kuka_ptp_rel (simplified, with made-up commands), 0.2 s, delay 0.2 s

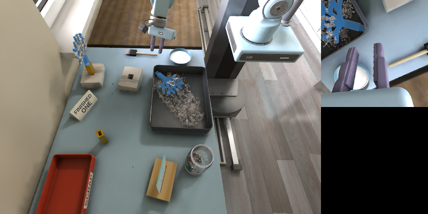R joints 94 40 30 101 -3 29 116, 285 -531 114, 42 -17 -89, -36 -93 1, 25. Torso joints 486. Base. Camera 865 -498 614, -51 0 -86, -2 100 1

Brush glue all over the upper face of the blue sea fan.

PTP_REL {A1 -1.34, A2 -1.29, A3 -2.80, A4 4.95, A5 10.39, A6 -14.60, A7 9.33}
